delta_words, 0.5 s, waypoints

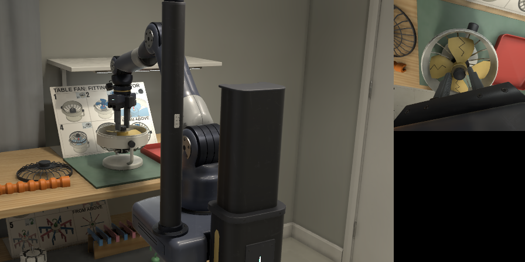R -265 417 1767, 0 100 -1, 50 1 87, 40. Base. Camera 1416, 1 24 97, 100 -3 0

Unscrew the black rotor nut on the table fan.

R left 1 down 1 cw 16 B500500500
